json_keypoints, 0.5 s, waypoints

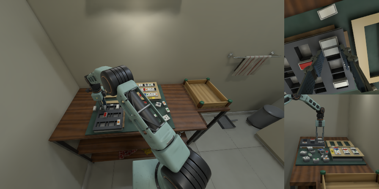R 525 410 79, 1 0 -100, 100 0 1, 43. Base. Camera 1 129 710, 71 -5 -70, -8 -100 0
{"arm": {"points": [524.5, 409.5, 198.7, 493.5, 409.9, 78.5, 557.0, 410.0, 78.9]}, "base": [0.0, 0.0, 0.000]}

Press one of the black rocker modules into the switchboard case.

{"arm": {"points": [524.5, 409.5, 197.7, 486.9, 409.9, 77.5, 563.6, 410.1, 78.0]}, "base": [0.1, -0.1, 0.000]}
